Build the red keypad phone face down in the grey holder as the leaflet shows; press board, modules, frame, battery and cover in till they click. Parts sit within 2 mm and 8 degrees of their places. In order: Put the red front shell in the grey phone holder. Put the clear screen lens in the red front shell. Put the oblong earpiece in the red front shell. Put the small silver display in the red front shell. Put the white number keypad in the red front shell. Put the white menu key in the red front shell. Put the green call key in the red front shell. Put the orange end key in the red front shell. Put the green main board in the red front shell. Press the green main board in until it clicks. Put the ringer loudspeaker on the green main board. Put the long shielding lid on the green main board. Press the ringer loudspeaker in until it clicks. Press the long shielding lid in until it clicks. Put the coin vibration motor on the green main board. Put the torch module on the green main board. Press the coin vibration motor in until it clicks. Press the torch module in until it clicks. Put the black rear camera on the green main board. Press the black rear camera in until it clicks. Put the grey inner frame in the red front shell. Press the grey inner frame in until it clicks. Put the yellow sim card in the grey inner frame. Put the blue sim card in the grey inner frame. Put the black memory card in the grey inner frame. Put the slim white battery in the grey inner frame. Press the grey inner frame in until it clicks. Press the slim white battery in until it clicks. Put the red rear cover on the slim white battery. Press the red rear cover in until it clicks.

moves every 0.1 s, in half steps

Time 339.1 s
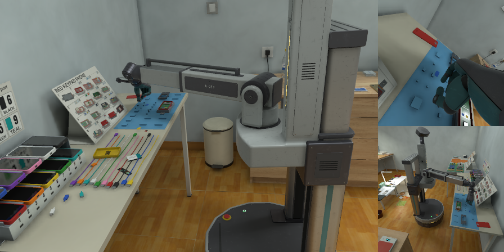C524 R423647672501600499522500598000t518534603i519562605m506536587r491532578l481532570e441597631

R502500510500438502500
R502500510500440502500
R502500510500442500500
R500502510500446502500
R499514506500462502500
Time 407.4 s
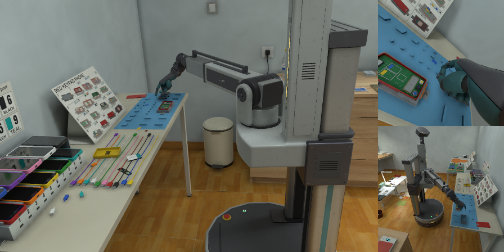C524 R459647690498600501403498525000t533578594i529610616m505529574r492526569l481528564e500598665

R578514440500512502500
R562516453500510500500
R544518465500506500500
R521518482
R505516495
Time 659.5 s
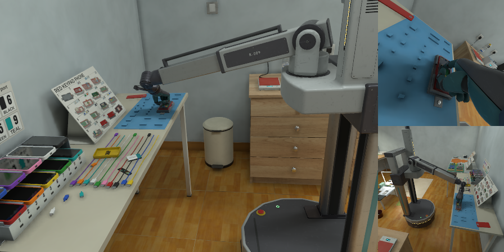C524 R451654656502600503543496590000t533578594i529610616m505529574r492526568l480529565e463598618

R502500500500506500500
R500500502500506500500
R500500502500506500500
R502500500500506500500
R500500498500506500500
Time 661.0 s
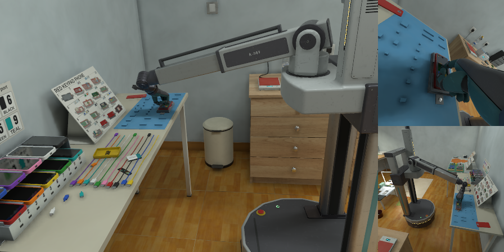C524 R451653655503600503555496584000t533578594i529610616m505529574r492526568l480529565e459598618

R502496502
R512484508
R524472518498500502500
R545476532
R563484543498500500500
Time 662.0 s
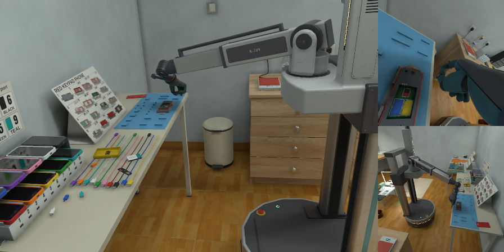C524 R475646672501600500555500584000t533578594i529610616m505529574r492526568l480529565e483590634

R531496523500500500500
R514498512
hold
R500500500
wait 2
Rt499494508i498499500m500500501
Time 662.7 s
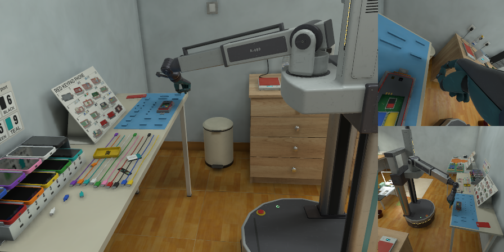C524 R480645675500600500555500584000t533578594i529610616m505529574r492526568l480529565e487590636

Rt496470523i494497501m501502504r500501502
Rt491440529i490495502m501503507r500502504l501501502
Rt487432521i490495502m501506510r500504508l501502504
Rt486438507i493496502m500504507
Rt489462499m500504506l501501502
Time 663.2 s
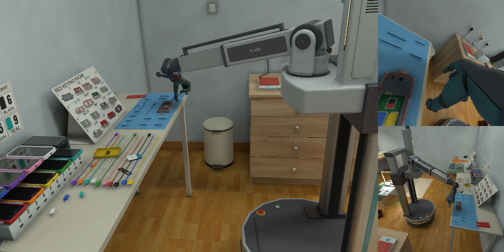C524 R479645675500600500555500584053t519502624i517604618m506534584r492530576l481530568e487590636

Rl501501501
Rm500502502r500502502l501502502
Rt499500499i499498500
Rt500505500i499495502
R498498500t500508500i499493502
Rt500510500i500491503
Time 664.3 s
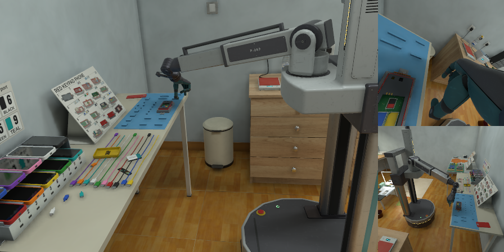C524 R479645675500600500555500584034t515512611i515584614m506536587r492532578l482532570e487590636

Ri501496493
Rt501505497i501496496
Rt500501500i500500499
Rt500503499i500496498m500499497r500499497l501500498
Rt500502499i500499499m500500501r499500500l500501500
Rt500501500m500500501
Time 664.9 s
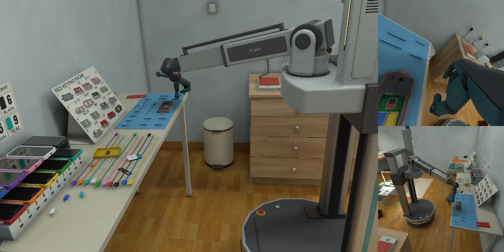C524 R479645675500600500555500584021t516520606i516577605m506536586r491531577l482532570e487590636

Rt500500499i500499500r500500501
Rl501500501
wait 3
B505499500
B516498500
B529498501
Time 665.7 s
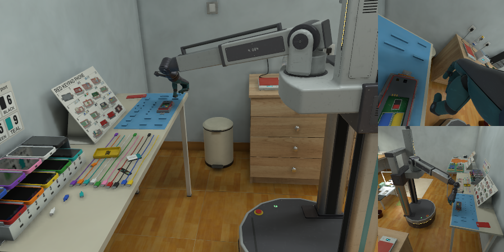C524 R475645676500600500555500584021t516520605i516576605m506536587r492532579l482532571e484590637

B538497501
R496502499 B537497500
B526498500
B511499501
hold
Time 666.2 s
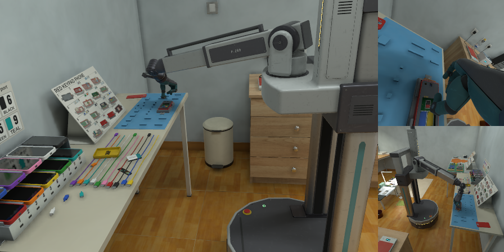C524 R461645678501600500554499584021t516520605i516576605m506536587r492532579l482532571e469590639

hold
hold
R497502496500496500500
R493500475500480500500
R489500451500462500500
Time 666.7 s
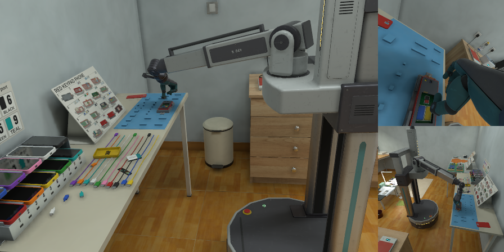C524 R460645674500600500545500589021t516520605i516576605m506536587r492532579l482532571e470589636

R485500434500450500500
R481500422500440500500
R480500418500436500500
R480502418500436500500
R480502418498436500500
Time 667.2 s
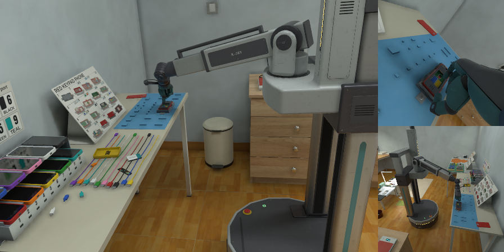C524 R456645653501600501489499599021t516520605i516576605m506536587r492532579l482532571e482589616

R481500420498436500500
R481500420498436502500
R481502420498436502500
R480502418498436500500
R480502418498436500500
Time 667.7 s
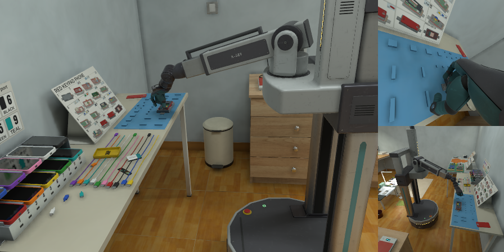C524 R451645630501600501434500575021t516520605i516576605m506536587r492532579l482532571e492588602

R481502420498436500500
R481502422498436500500
R481502420496436501500
R478502419496436501500
R479502421496436501500
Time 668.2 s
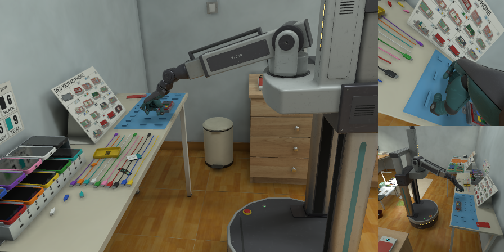C524 R446646608500600501403500524021t516520605i516576605m506536587r492532579l482532571e496588596

R481502422496436499500
R479502421498434498500
R478502419498434500500
R478502419496436501500
R478502419496436499500
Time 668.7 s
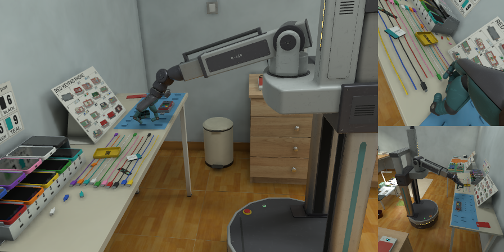C524 R441646586500600501407501464021t516520605i516576605m506536587r492532579l482532571e489588592

R479502421496436499500
R479500421496434499500
R479500421496434499500
R478502419498436498500
R480502418498436498500
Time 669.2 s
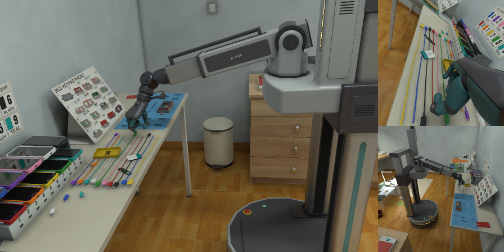C524 R436646564500600501445501417021t516520605i516576605m506536587r492532579l482532571e473589584

R480502418498436498500
R479500421498436498500
R479500421498436498500
R478500419498436498500
R478502419498436498500
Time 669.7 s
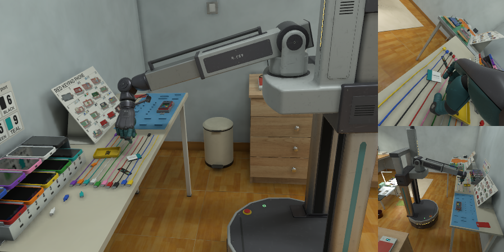C524 R431646541499600501503501400021t516520605i516576605m506536587r492532579l482532571e453590569

R479502421498436498500
R482504428498442498500
R489518451500460498500
R494532479500482498500
R497524496
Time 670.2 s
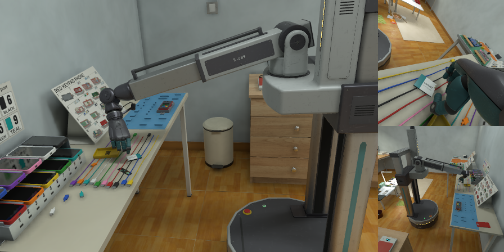C524 R428651528500600501538500408021t516520605i516576605m506536587r492532579l482532571e438594553

hold
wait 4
R500498502
hold
hold
hold
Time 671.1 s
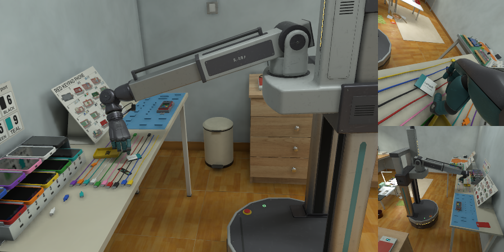C524 R428651528500600500538500408021t516520605i516576605m506536587r492532579l482532571e438595553

R512514508
R523526514498498500500
R523528514
R516526511
R510524508
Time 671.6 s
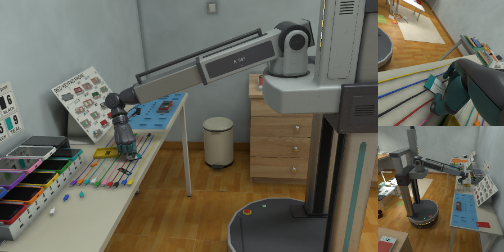C524 R432657531500600499539499408021t516520605i516576605m506536587r492532579l482532571e442600555

R505518503
R500510502
hold
Rt500501499i500498500
Rt501504499i501495500
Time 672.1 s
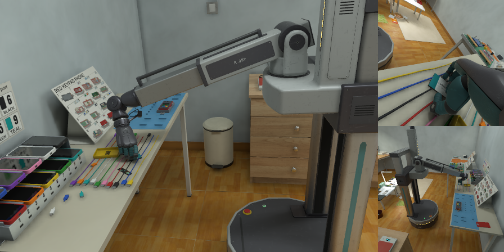C524 R433660531500600499539500408020t516521605i517575605m506536587r492532579l482532571e442602556

Rt501504499
Rt501504499i501495500
Rt500504500i500495500
Rt500501499i500498499m500500499r500500499
Rt500503499i500496498m500499496r500499496l501499497
Rm500498496l501499496
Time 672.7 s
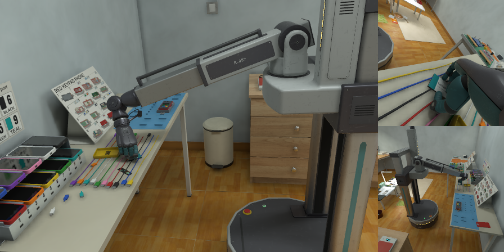C524 R433660531500600499539500408015t517524604i517571605m506536586r492531578l482532570e442602556

Rt501504499i501495499m500498496r500499496
Rm500498496r500499496l502499496
R500498500t500505498m500498496r500499496l501499496
R500496502m500499496r500499496
R500494502m500499496r500499496l501500497
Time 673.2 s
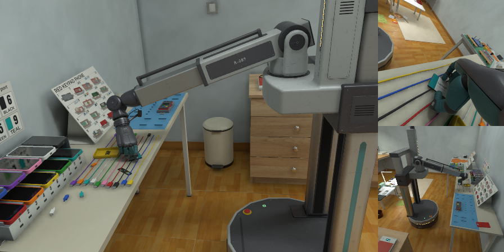C524 R433659531500600499539499408012t517525604i518570605m506533579r492530572l483530563e443602556

R498490502t500504499m500499496r500499496l501500497
R498484500
R500480500t500503499i501495498m500500497r500499496l500500498
R500478502
R498486502
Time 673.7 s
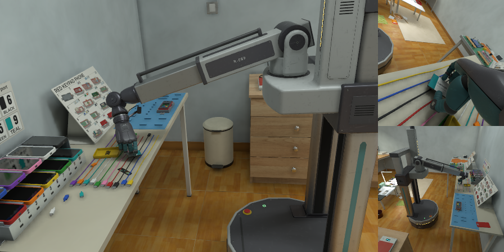C524 R433655531500600500539500408012t517525604i518570606m506532574r492528568l483530559e443598556

Rm500500498r500501498l501501500
hold
hold
R502470510500504500500r499500497
R504444524500510500500
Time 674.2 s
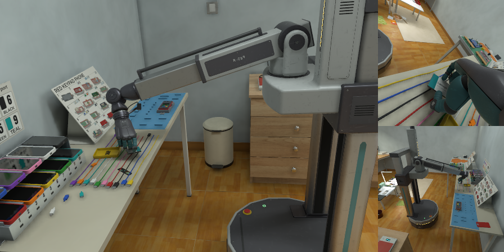C524 R433650532500600500537500407012t517525604i518570606m506532573r492529566l483531559e443595557

R509458557500526498500
R515486591500542498500
R519496608498548498500
R519498608498548498500
R516500607500548498500
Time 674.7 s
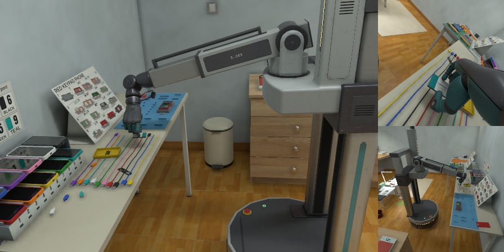C524 R437646558501600498497498400012t517525604i518570606m506532572r492529566l483531558e456590580

R518500606500548498500
R518498606500548498500
R519498608500548500500
R516500607500548500500
R516498607500548500500
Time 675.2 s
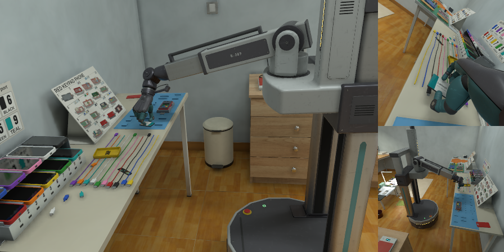C524 R442646587501600495453496412012t517525604i518570606m506532572r492529566l483531558e472590604

R516498607500548500500t500503499i501494497
R518500606500548500500
R518500606500548498500
R516498607500548500500
R516498607500548500500
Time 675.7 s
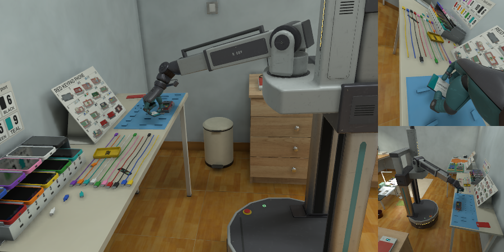C524 R447645616499600493419495442012t518524605i518570605m506532572r492529566l483531558e487590624

R518500606500548500500
R516500607500548500500
R516498605500548500500
R516498607500548502500
R518498606500548502500
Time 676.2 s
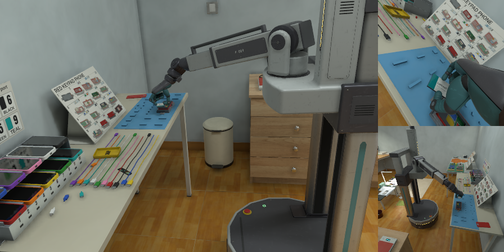C524 R452645646495600492401494485012t518524605i518570605m506532572r492529566l483531558e498590640

R518500604500548500500
R515500599502546500500
R511498577502536502500
R506498554502526502500
R501500526502514500500
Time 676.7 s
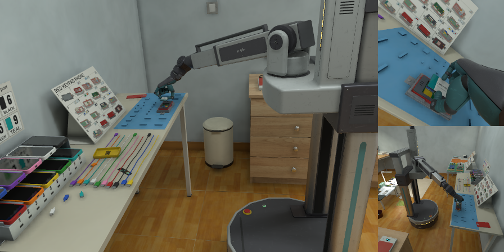C524 R456645667492599494402493518012t518524605i518570605m506532572r492529566l483531558e504590650

hold
R498500500
hold
R498502498
R498520498502500491500
R498536498505500485500
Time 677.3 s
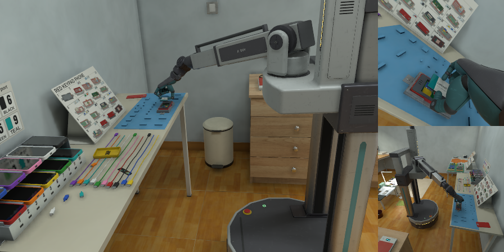C524 R456646667495600495402496519012t518524605i518570605m506532572r492529566l483531558e503591650

R498536498506500487500
R500526498502500491500
R498516498501500496500
R498508498
R498504498
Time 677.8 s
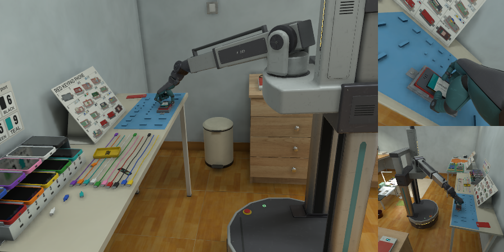C524 R456653667502600497402502519012t518524605i518570605m506532572r492529566l483531558e500595650

R495502497
hold
R498500498498500502500
R500500500497500507500
R500502500496500511500
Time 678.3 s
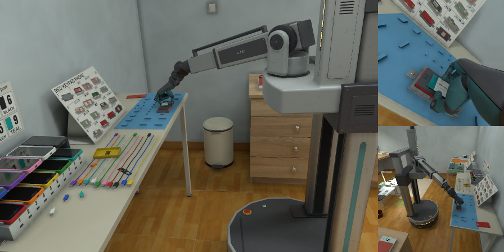C524 R456653666499600497402500519012t518524605i518569605m506532572r492529566l483531558e501596650

hold
R500500500498500502500t500503499i500496498r500500499
Rt500501500i500499500l500500501
Rt500499500i500501500r500500499l500500499
Rr499500500l501500500
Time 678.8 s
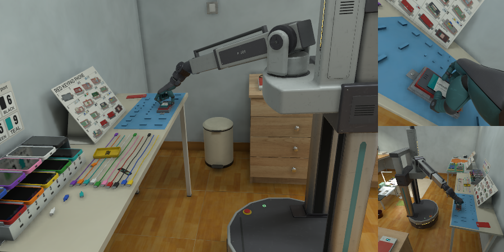C524 R456653666496600495402497519012t518524605i518570605m506532572r492529566l483531558e502597650

Rt500498500i500502500r499500500l501500500
Rm500501506r500500503l500500502
Ri499502500m500502509r500500505l500499506
Rt499500499m500503509r500500506l500501509
Rm500503508r500500505l500500505
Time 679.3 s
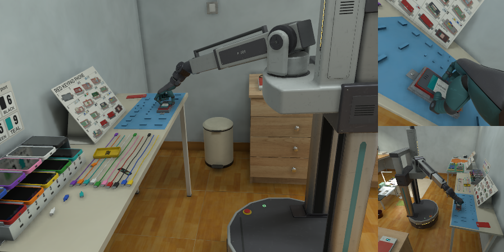C524 R456653666496600495402497519016t518522605i517572605m507534580r492529571l483530563e502597650

Rm500502506r500501503
Rr500501503l500501502
hold
Rr500502504l500501506
R498502498
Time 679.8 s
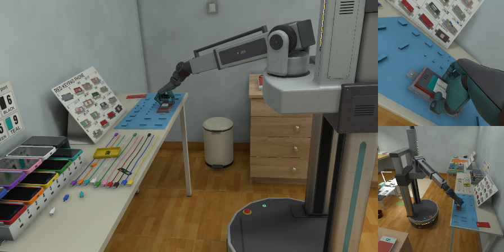C524 R456653666496600495402497519017t517523604i517573605m507536586r492531577l482532569e502597650

hold
Rl500501501
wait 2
R502482510502500498500t500503500i500497500
R504468522505500495500t501505500i501495500
R507472527507500495500
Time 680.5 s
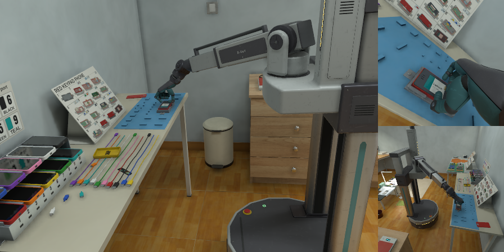C524 R456650668498600497402498519014t517525604i517570605m507536586r492532579l482532570e502594651

R507482527507500495500i500496500
R503490516t500502500i500498500
Rt500499500i499500500
Rt500501499i501497499m500500499r500499498l500500499
Rt500499500i500499500m500500501r500500499l500500501
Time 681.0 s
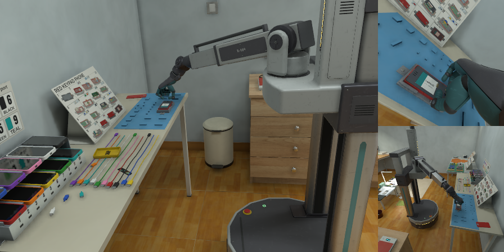C524 R458647672500600500402500519008t518528604i518566605m507536586r492531578l482532570e502591653

R497504496t500501500l500500501
R497514482502500500500t500501500
R494526469
R494526471t500501500
R494522481
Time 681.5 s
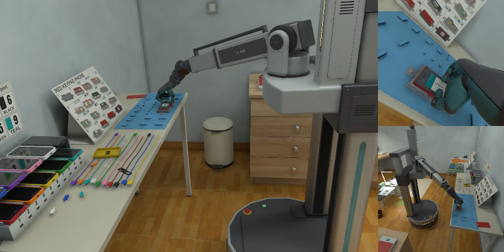C524 R457652667500600501402500519007t518529604i518566605m507536587r492532578l482532571e501595649

R496518491
R498516498
R498514500
R500516500i500501501
R500518500
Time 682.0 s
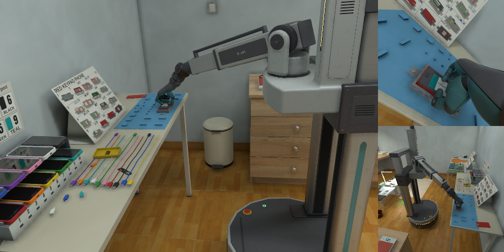C524 R456654666499600501402499519006t517529603i518566604m507536587r492532578l482532571e501597648

R500520500i499502502
hold
Rt500499502i499501503
Rt501501501i500500501m500500499
R500514500t500504500i500497500m500499497r500499496l501499497
R500506500t501507499i501494499m500498496
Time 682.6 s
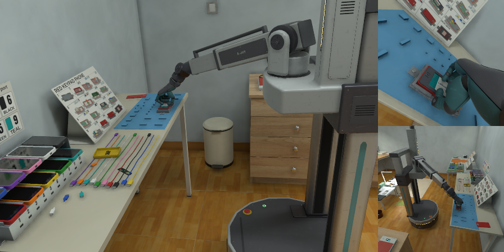C524 R456654666499600501402499519005t517531602i518565603m507536585r492531577l482532569e501597648

R500494502t501506499m500498496r500499496l502499496
R502482510t501503500m500498496r500499496l502500496
R503472518t500494502i499505503m500501503r499501503l500501502
R505470526t499493502m500501503r499501503l500501502
R504474530
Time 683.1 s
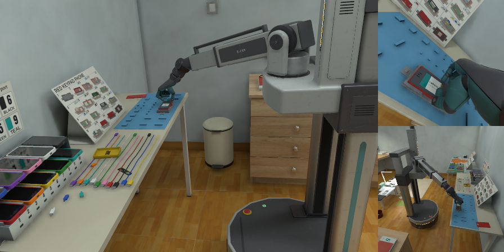C524 R457649671500600501402500519005t518530604i518565605m507535585r491531577l482532568e502593651

R502486520m500501502r500500501l500501502
Ri500501500m499501502r500500501l500501502
hold
Rm500501501
R500502498t500498500i499502500l500500501
R498508490t500495500i499505500
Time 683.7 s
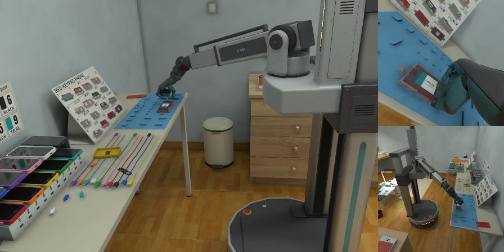C524 R458648672500600501402500519009t517528604i518568605m507536587r491532578l482533570e502591653

R495516483t500493501i499506500l500500501
R495516483
R497514484498500500500
hold
hold
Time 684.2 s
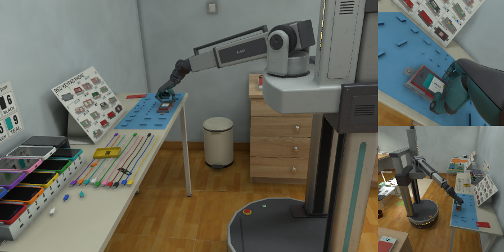C524 R457651669500600500402500519018t517522605i517573605m507536587r491532579l482532570e502594650

hold
R500508498
R500516498
R498518500
R498516500
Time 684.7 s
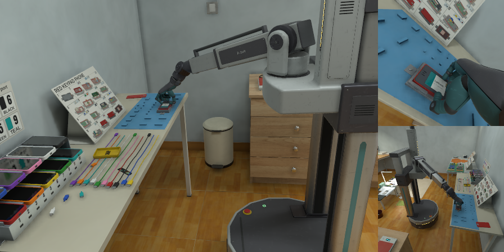C524 R457654669500600500402500519018t517522605i517573605m507536587r491532579l482532570e502596650

R500514500
R500516498500500498500
R500520498i500501501
R500522498t499500500
R500524500
